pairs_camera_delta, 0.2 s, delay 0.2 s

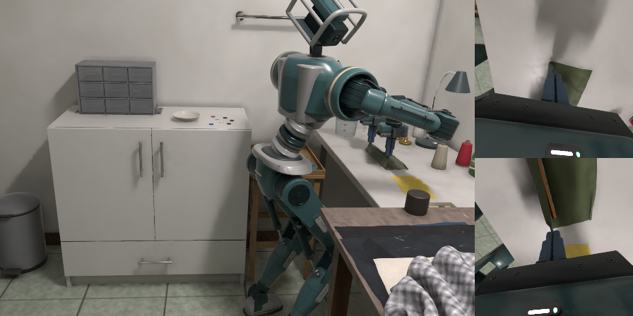R 625 -23 1793, -3 94 35, 100 0 8, 2. L 608 -84 1977, -3 94 34, 100 1 7, 2. Base. Camera 1416, 4 -94 -35

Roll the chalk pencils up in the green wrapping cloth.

R: position x=+14 y=+6 z=+4 rotation rx=-0.5 ry=-1.7 rz=+4.5 grip=-2 | L: position x=+9 y=+6 z=+3 rotation rx=-0.3 ry=-1.7 rz=+4.4 grip=-2 | base forward=+0 left=+0 turn_left=+0.0
